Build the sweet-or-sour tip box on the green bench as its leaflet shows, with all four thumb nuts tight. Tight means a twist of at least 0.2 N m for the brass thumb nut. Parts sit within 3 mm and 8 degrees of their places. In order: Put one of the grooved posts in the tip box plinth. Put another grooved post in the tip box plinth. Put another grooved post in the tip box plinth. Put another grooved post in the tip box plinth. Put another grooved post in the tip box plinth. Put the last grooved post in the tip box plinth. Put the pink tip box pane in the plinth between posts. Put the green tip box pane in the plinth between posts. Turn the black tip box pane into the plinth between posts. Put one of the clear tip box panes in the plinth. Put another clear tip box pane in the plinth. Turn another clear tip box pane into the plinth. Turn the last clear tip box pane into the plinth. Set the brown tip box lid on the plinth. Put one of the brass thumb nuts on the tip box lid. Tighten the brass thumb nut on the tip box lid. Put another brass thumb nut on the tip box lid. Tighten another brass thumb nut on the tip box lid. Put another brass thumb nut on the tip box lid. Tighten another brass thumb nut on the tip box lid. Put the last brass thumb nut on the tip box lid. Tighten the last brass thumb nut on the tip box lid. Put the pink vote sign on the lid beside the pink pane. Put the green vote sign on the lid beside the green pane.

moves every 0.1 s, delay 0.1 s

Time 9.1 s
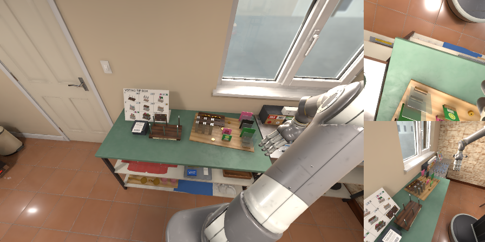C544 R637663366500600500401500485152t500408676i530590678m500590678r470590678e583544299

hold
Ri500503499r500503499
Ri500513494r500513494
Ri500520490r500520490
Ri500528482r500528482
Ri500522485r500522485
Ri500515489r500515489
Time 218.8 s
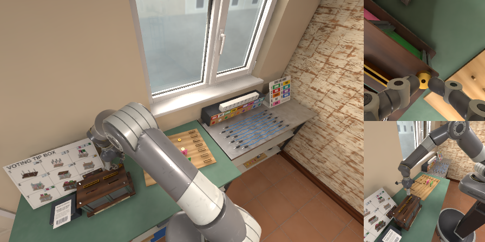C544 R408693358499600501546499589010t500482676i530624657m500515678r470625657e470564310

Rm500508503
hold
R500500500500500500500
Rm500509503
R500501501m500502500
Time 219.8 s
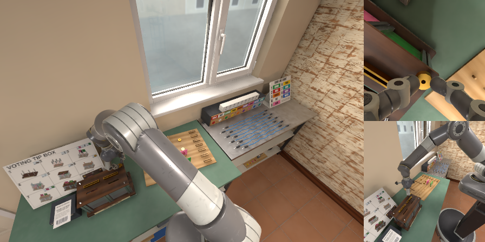C544 R408693358500600501548500588013t500481676i530624657m500518679r470625657e470564310

R502505499499532500500
R501504499500548500500m500498499
R500504499500555499500
R500504499500557499500
R500504500500557500500
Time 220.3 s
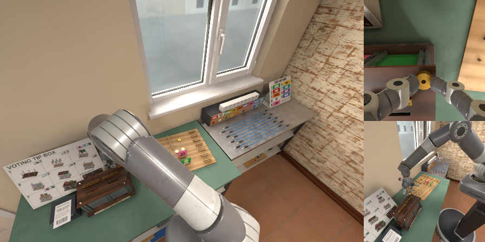C544 R408693358500600500596500529013t500481675i530625657m500518678r470625657e466565304

R500503500500553500500m500497499
R500499500500532499500
R500495500500507499500t500499501m500496499
R500496500500478500500
R500498500500454500500m500499500
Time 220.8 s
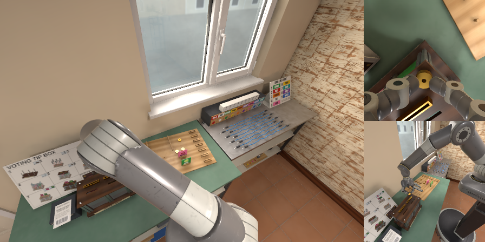C544 R408692358500600500597500475012t500481676i530625657m500516678r470625657e462566297

R501499501500445500500t500501500m500501500
R500499500500444500500
R500499500500444500500
R500500500500445500500
R500500500500445500500
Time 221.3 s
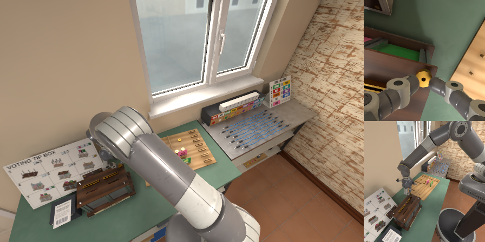C544 R408692358500600500569499572012t500481676i530625657m500516678r470625657e468564306

R501500500499444500500
R501500500499444500500
R500500500500445500500
R500500499500446500500
R500500499499447500500
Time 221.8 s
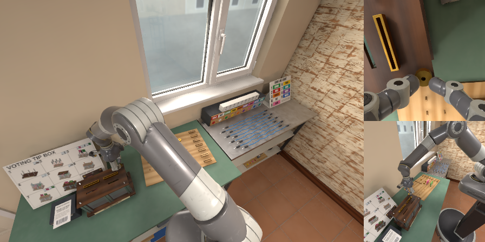C544 R408692358500600501468500595012t500481676i530625657m500516678r470625657e474563314

R501500500499447500500
R501500501500447500500
R500500500500448500500
R500500500500448500500
R500500500500447500500
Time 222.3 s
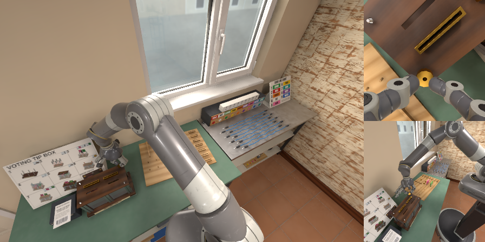C544 R408692358500600500401500510012t500481676i530625657m500516678r470625657e481565323

R500500500500447500500
R500500500500448500500
R500500500500449500500
R500500500500450500500
R501500500500450500500
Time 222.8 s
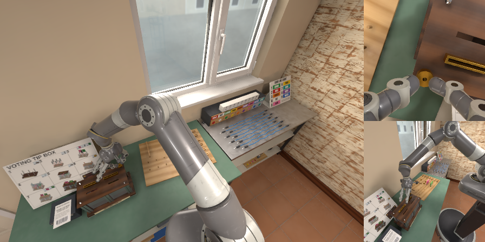C544 R408692358500600500431500427012t500481676i530625657m500516678r470625657e485567329

R501500501500456500500
R500500501500476500500
hold
R500500499500500499500
hold
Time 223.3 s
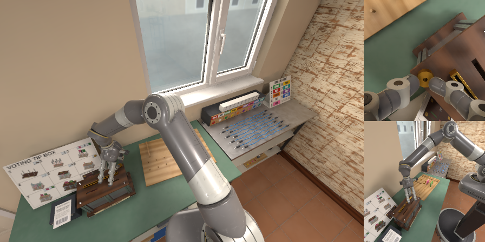C544 R408692358500600500476500403012t500481676i530625657m500516678r470625657e488569333

hold
hold
R500504500
R500508500500504500500
R500507500500522500500e498502500
R500505501500541500500m500501502
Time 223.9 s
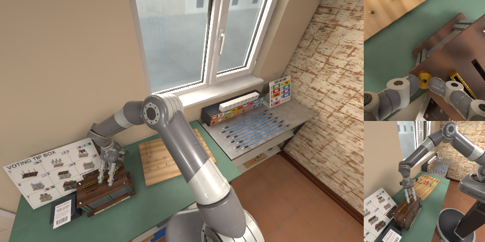C544 R408693358500600500469500405011t500481676i530625657m500515676r470625657e486570333

R500505501500550500500m500502502
R501505501500552500500
R501505501500552500500m500503503
R501505501500553499500
R501505501500554499500
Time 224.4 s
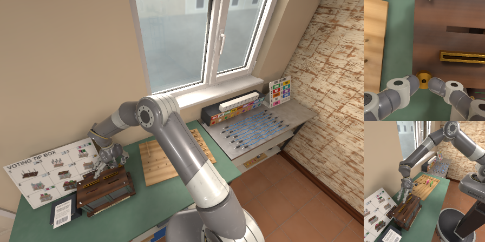C544 R408693358499600499408499461011t500481676i530625657m500515677r470625657e483568328

R501506501500554499500m500504503
R502506501500554499500
R502506501500553499500m500505504
R502506501500553499500m500506504
R502506500500554499500t500501499
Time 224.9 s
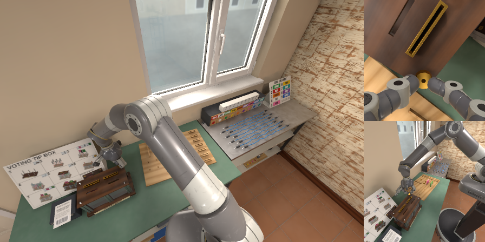C544 R407693358499600500426500567010t500481676i530625657m500514677r470625657e477565319

R502506500500555499500m500507504
R502506500500555499500m500508503
R502506500499556500500m500508504
R502506499499556500500m500509503
R502506499499557499500t500499501m500509504
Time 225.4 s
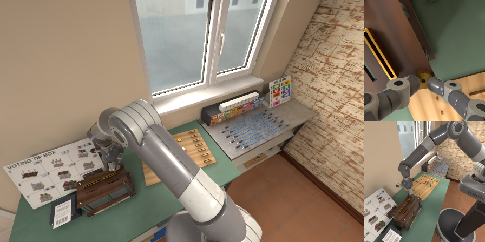C544 R408693358499600500512500599009t500482675i530625657m500514678r470625657e472564312

R501506499500557499500m500509504
R501506499500556499500m500509504
R501504500500556500500m500504501
R501504501500557500500m500499499
R501504501500557500500m500494497
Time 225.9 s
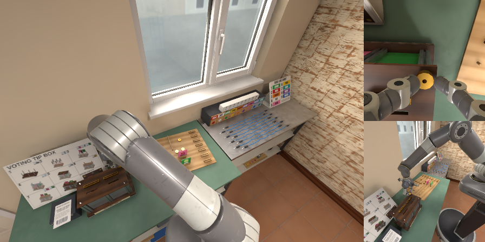C544 R408694358500600500594500535018t500482675i530625657m500523682r470625657e465565303

R501502500500549499500m500494497e490505487
R501498500500527499500t500498501m500494497
R501496501500501500500m500494498
R501496501500472500500m500495498
R500498500500452500500m500498499
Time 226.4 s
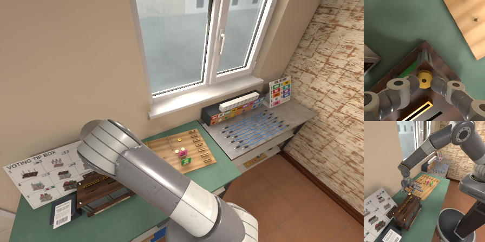C544 R408693358500600500596500472013t500481676i530625657m500517678r470625657e462566298

R500500500500445500500t500500499m500501500
R500500500500444500500
R500499500500444500500
R500499500500444500500
R500500500500445500500t500500501
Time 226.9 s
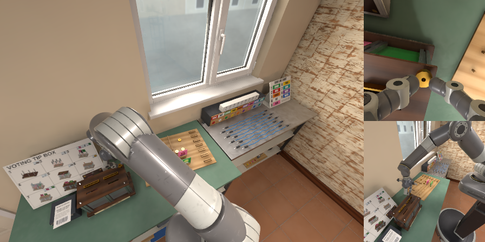C544 R408692358500600500566500575012t500481675i530625657m500516678r470625657e469564308

R500500500500445500500
R501500500499445500500
R501500500499444500500
R500500500500445500500
R500500499500447500500
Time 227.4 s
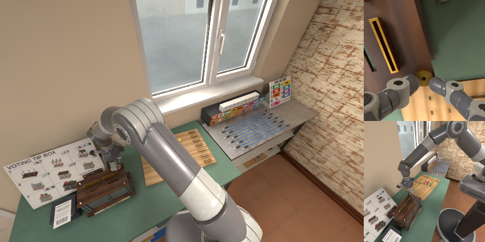C544 R408692358500600500464500593012t500481676i530625657m500516678r470625657e476564316

R501500499500448500500
R501500501500448500500
R500500501500447500500
R500500500500447500500
R500500500500448499500
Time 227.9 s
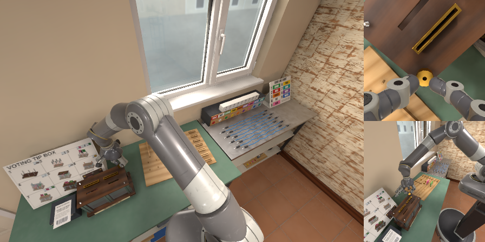C544 R408692358500600500401500516012t500481676i530625657m500516678r470625657e481565324

R500500500500447499500
R500500500500448500500
R501500500500449500500
R501500500500450500500
R500500500499450500500
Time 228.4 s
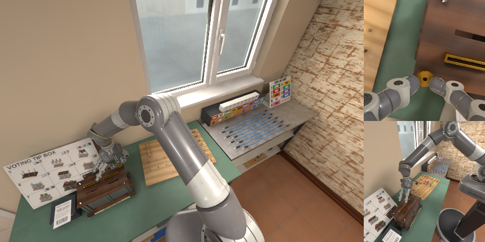C544 R408692358500600501427500431012t500481676i530625657m500516678r470625657e485568329

R500500500500459500500
R500500501500480500500
hold
hold
hold
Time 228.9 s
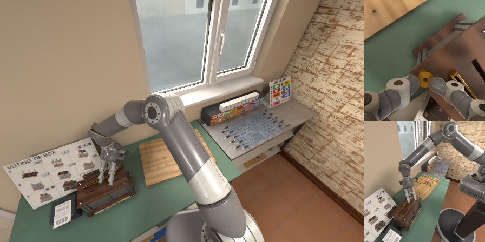C544 R408692358500600500476500403012t500481676i530625657m500517678r470625657e488570333

hold
R500504499
R500508499500504500500
R501508500500522500500m500501501
R501507502500541499500m500502502
